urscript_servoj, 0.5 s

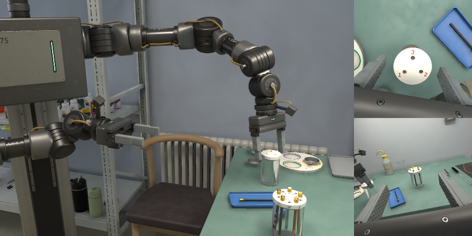R joints 48 -5 -91 92 39 -41 -150, 525 242 1065, 74 67 -3, 68 -74 3, 84. L joints 100 60 -124 64 -57 13 101, 558 633 951, 20 1 -98, 6 -100 0, 88. Torso joints 798. Camera 1279 -42 1349, -86 42 -28, 45 89 -2
servoj([0.8421, -0.0958, -1.5866, 1.6117, 0.6848, -0.7197, -2.6154]) # right
rq_move(60) # right
servoj([1.7432, 1.0539, -2.1664, 1.1120, -0.9994, 0.2341, 1.7634]) # left
rq_move(51) # left
set_torso([0.798])

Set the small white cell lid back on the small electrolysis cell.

servoj([0.8419, -0.0966, -1.5875, 1.6126, 0.6869, -0.7206, -2.6177]) # right
servoj([1.9146, 1.1613, -2.1302, 1.2705, -1.1503, 0.1608, 1.7622]) # left
